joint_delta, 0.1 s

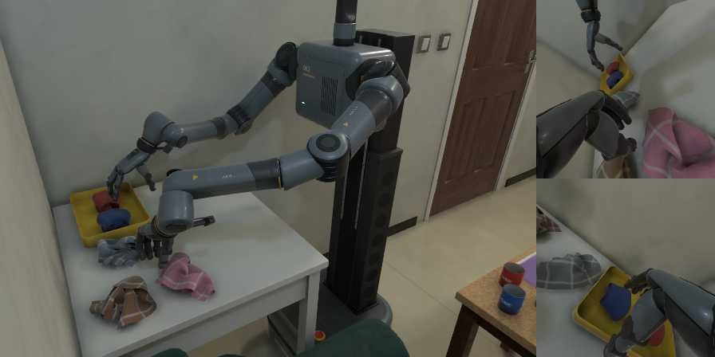R joints 30 25 -26 87 16 -69 34, 682 -191 891, 3 0 -100, 100 0 3, 96, tips 17 -12 122, 29 104 124, 6 106 125, -18 105 121. L joints 59 33 -55 54 101 -55 -71, 700 114 851, 17 -4 -98, -12 99 -7, 25, tips 17 -26 123, 25 -67 125, 6 -67 124, -14 -68 121. Torso joints 686. Base. Camera 859 927 1477, -45 -77 -46, -86 51 0

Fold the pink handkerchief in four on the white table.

R500500500499500501500500t500500501i500500500m500500500r500500500 L506483504468503496483497t500497500i500500500m500500500r500500500 B500500500
